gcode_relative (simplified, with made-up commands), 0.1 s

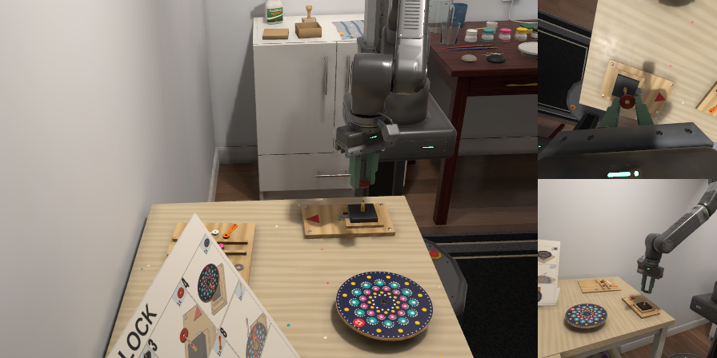R 470 -178 107, 0 -1 -100, 42 -91 1, 27. Camera 1432 -363 686, -86 -1 -51, 1 100 -3

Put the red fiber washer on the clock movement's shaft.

G91 G1 X0.0 Y0.0 Z0.0 A0.0 B0.0 C0.0 S21.8
